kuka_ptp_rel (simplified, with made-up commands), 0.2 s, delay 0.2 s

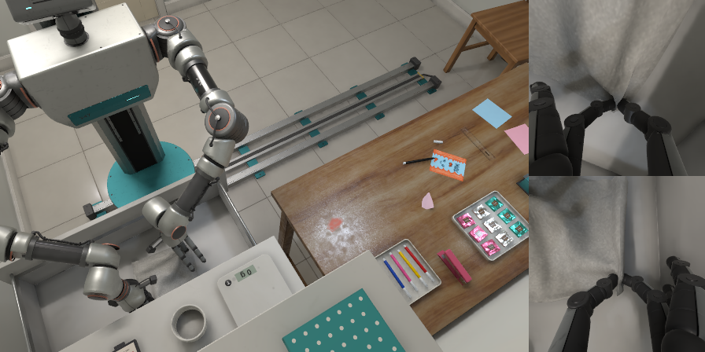R joints 85 30 -111 87 86 -48 60, 684 -157 649, 17 26 -95, 99 -5 16, 0, tips 0 -5 146, 23 77 145, 0 11 148, -23 78 145. L joints 87 5 -118 75 -96 61 -92, 555 -2 620, 17 4 -98, -96 -24 -17, 0, tips 0 9 144, 23 -96 135, 0 -9 144, -23 -99 132. Torso joints 527. Base. Camera 1050 36 1857, -42 25 -87, 50 87 1

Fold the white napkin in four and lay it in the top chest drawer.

R: PTP_REL {A1 0.02, A2 0.03, A3 -0.01, A4 0.06, A5 -0.04, A6 0.01, A7 0.04}
L: PTP_REL {A1 0.74, A2 0.09, A3 0.48, A4 0.33, A5 0.52, A6 0.68, A7 -0.18}
